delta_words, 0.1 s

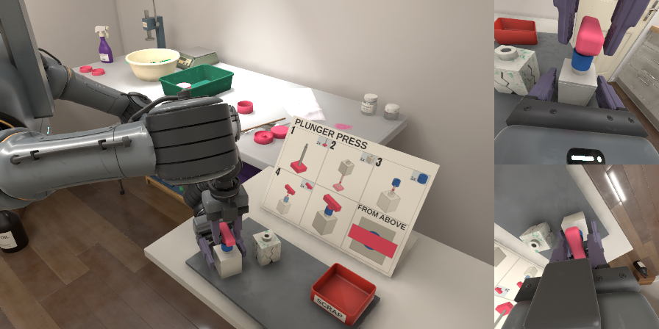R -47 615 657, 0 100 0, -95 0 -31, 40. L -48 690 660, 41 26 -87, -90 0 -43, 74. Base. Camera 741, 0 54 84, 100 0 0

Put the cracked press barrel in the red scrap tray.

R right 3 up 30 away 1 tipaway 0 open 38 L left 10 up 3 away 21 B500500500
